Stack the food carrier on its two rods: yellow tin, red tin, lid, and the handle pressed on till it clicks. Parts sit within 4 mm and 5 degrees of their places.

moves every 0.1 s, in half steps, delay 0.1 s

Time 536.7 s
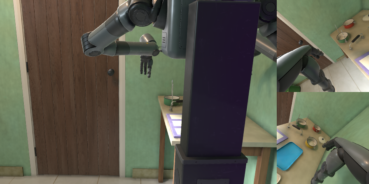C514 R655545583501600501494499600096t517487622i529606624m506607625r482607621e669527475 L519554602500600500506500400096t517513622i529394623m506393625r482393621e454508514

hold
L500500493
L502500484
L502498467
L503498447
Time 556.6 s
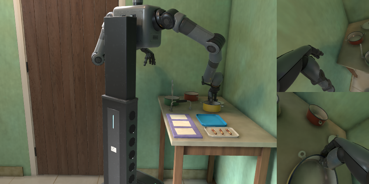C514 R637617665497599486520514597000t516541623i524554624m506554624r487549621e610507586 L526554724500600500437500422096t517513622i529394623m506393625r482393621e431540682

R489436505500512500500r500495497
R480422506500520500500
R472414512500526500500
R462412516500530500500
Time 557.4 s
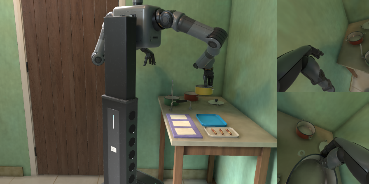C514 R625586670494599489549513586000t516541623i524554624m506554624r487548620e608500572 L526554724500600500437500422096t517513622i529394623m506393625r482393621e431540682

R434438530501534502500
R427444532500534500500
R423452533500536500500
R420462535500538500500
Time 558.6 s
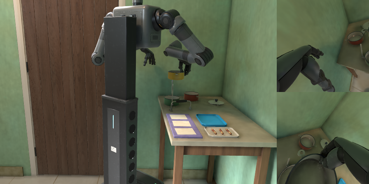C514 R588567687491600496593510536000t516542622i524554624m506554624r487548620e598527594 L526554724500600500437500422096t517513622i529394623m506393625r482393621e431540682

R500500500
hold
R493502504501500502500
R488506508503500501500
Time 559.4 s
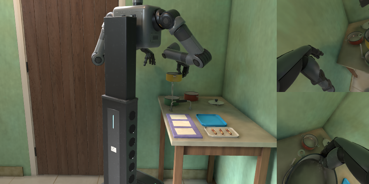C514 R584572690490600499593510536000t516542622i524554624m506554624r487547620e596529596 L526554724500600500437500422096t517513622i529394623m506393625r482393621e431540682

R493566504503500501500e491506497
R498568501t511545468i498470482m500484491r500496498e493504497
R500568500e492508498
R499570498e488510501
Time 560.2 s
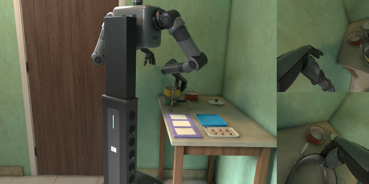C514 R583601691490600500593509536000t516542622i524554624m506554624r487547620e591533597 L526554724500600500437500422096t517513622i529394623m506393625r482393621e431540682

R499520498
R500510500
hold
hold
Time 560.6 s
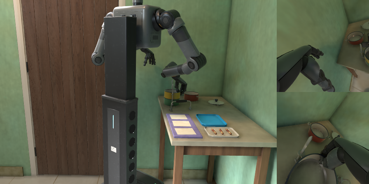C514 R583604691490600501593509536000t516541622i524554624m506553624r487547620e589534597 L526554724500600500437500422096t517513622i529394623m506393625r482393621e431540682

R500498500t508536479i498476487m500488493r500497499
R500496500t503514495i499491497m500496498r500499500
Rt500499500i500501500m500501500r500501500
R500494500t500499500i500501500m500501500
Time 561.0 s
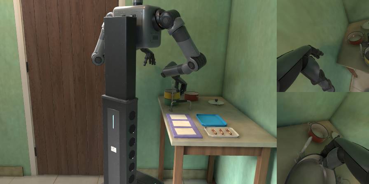C514 R583604691490600501593509536000t517540623i524555625m506554624r487548620e589534597 L526554724500600500437500422096t517513622i529394623m506393625r482393621e431540682

R500488500t500499500i500502500m500502500r500502500
R500478500t500499500i500502500m500502500r500503500
R502464499t500495500i501505500m500506500r499508500e512490497
R500448500t500488500i501511500m500511500r499511500e517488496
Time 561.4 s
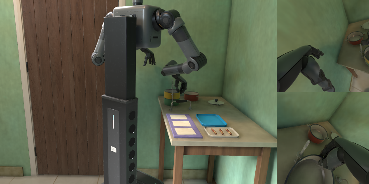C514 R583601691490599501593509536002t516538623i524557625m506557624r487550620e590534597 L526554724500600500437500422096t517513622i529394623m506393625r482393621e431540682

R500434500t500485500i501514500m500513500r499515500e515488497
R499426498i501510500m500510500e512490497
R499422498r499511501e514490500
R500424500e514490503
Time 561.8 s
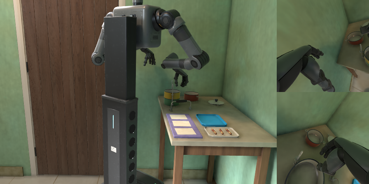C514 R583584690490599501593509536031t516523623i526571625m506571624r486567620e594531596 L526554724500600500437500422096t517513622i529394623m506393625r482393621e431540682

R499430503
R501440502
R500458500
R500474500
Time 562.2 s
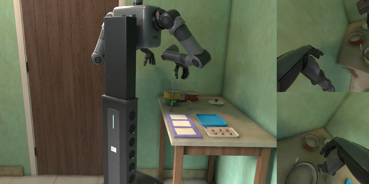C514 R583572691490599501593509536032t516522623i526571625m506571624r485571621e595530596 L526554724500600500437500422096t517513622i529394623m506393625r482393621e431540682

R498488501
R500496500
hold
hold
R507506507500498500500
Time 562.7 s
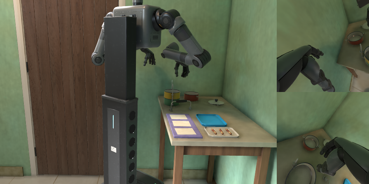C514 R583570691490600501593509536032t516522623i526571625m506571624r485571621e596529597 L526554724500600500437500422096t517513622i529394623m506393625r482393621e431540682

R517512515500494500500
R532522529498490501500
R545532542498488501500e520488523
R557540553498484501500e523484530
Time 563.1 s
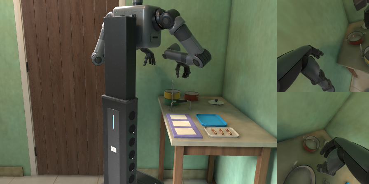C514 R587572694490599499591509540032t516522623i526571625m506571624r485571621e597529598 L526554724500600500437500422096t517513622i529394623m506393625r482393621e431540682

R565544560498480501500
R569546562498480501500
R569546562498480501500
R567546563498480501500
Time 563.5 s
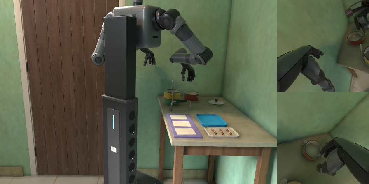C514 R600582706489599496585511551032t516522623i526571625m506571624r485571621e601526606 L526554724500600500437500422096t517513622i529394623m506393625r482393621e431540682

R567546563498480501500e509486557
R567548563500480500500e505484562
R567546561499480498500
R558542555499482498500
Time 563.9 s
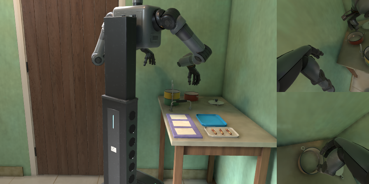C514 R615592719489599492577513563032t516522623i526571625m506571624r485571621e602523619 L526554724500600500437500422096t517513622i529394623m506393625r482393621e431540682

R550536549500484500500
R535526534500488500500
R522516522500492500500
hold
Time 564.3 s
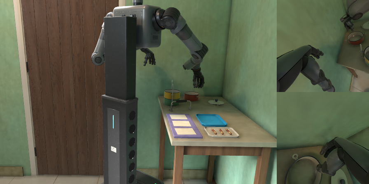C514 R626600730490599489568515572032t516522623i526571625m506571624r485571621e600521633 L526554724500600500437500422096t517513622i529394623m506393625r482393621e431540682

R504500502
hold
R500500500
hold
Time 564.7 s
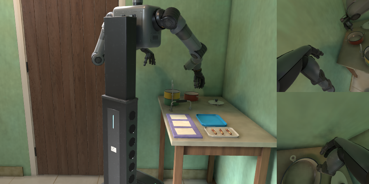C514 R627601731490599489568514572032t516522623i526571625m506571624r485571621e600520634 L526554724500600500437500422096t517513622i529394623m506393625r482393621e431540682

hold
hold
R497500499
hold
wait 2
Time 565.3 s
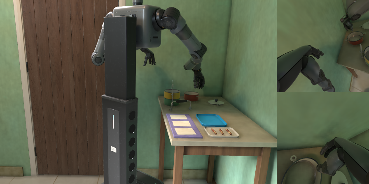C514 R627601731490599489568514572032t516522623i526571625m506571624r485571621e599521634 L526554724500600500437500422096t517513622i529394623m506393625r482393621e431540682

R497506502
R493514504
R491524508
R490532509t501503500i500497500m500498500r500497500
R487542509t501505500i500495500m500495500r500495500
